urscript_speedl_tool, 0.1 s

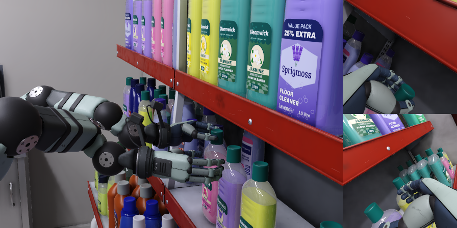R 79 297 828, 84 9 53, 54 0 -84, 59, tips 13 4 104, 18 76 105, 3 75 105, -10 76 102. L 111 292 991, 92 10 -38, -38 0 -93, 25, tips 12 -20 104, 17 -57 105, 3 -58 105, -10 -60 102. Camera 513, 0 24 97, 100 -1 0

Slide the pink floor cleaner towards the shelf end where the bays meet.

speedl(in_tool([0.000, 0.000, 0.000, 0.00, 0.00, 0.00]), a=5) # right
rq_move(65) # right
set_thumb([0.000, 0.000, 0.000]) # right
set_index([0.000, 0.000, 0.000]) # right
set_middle([0.000, 0.000, 0.000]) # right
set_ring([0.000, 0.000, 0.000]) # right
speedl(in_tool([0.011, 0.002, -0.001, 0.00, 0.00, 0.00]), a=5) # left
rq_move(221) # left
set_thumb([0.000, 0.000, 0.000]) # left
set_index([0.000, 0.000, 0.000]) # left
set_middle([0.000, 0.000, 0.000]) # left
set_ring([0.000, 0.000, 0.000]) # left
